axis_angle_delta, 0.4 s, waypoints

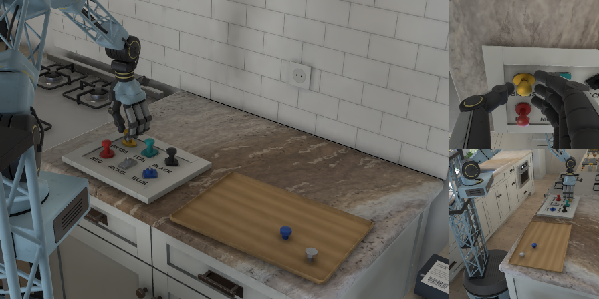R 830 98 987, 0 -1 -100, -39 -92 1, 41, tips 0 -32 176, 30 28 178, 0 32 178, -30 28 178. Camera -863 -718 1913, 85 25 -47, 29 -96 2

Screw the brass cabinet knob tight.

position: 0.0 0.0 0.0; rotation: 0.01 0.02 1.00 46.3; gripper: 3.7; thumb: 0.0 0.1 0.0; index: 0.0 0.1 0.0; middle: 0.0 -0.2 0.0; ring: 0.0 0.0 0.0
